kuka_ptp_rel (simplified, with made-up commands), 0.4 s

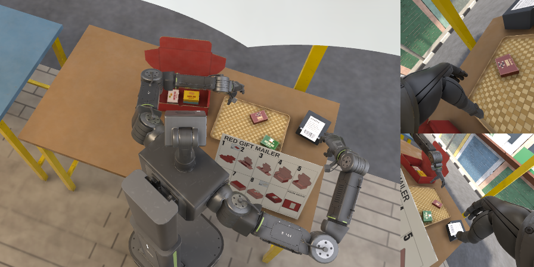R joints 66 71 -48 99 111 -65 -31, 522 -283 1152, 14 21 -97, 55 79 25, 37, tips 12 14 104, 18 64 106, 3 64 105, -11 63 102, -23 66 92. L joints 56 46 -69 100 40 -63 56, 576 183 915, -1 -7 -100, -100 3 1, 80, tips 12 7 104, 18 -86 105, 3 -86 105, -11 -86 102, -23 -85 87. Torso joints 771. Base. Camera -316 -361 2533, 35 29 -89, 70 -71 4

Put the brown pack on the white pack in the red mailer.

R: PTP_REL {A1 -0.01, A2 0.04, A3 0.01, A4 0.05, A5 0.02, A6 0.02, A7 0.01}
R: GRIP(37.1)
L: PTP_REL {A1 4.88, A2 -13.41, A3 -1.94, A4 -17.23, A5 10.63, A6 6.96, A7 -21.99}
L: GRIP(80.6)
L: SET_thumb({thumb_x 0.0, thumb_y 3.0, thumb_z -1.7})
L: SET_index({index_x 0.0, index_y -2.1, index_z -1.2})
L: SET_middle({middle_x 0.0, middle_y -4.1, middle_z 0.1})
L: SET_ring({ring_x -0.1, ring_y -3.7, ring_z 0.1})
L: SET_little({little_x -1.0, little_y -2.3, little_z -1.3})
